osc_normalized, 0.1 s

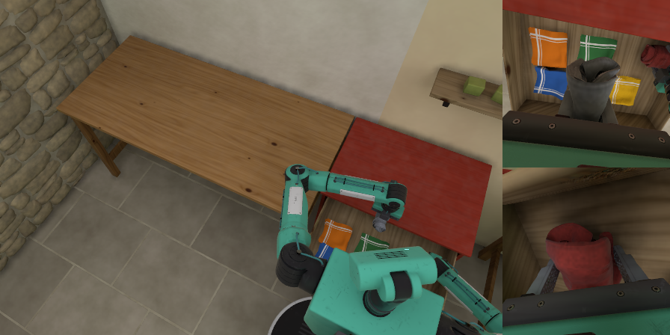R 524 -256 667, 42 0 -91, -91 -1 -42, 78. L 500 26 951, 0 0 -100, -1 -100 0, 24. Base. Camera -273 174 2385, 45 27 -85, 47 -88 -4

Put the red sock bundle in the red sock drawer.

[0.006, 0.000, 0.008, 0.000, 0.000, 0.000, -0.42, 0.000, 0.000, 0.000, 0.000, 0.000, 0.000, 0.61, 0.000, 0.000, 0.000]
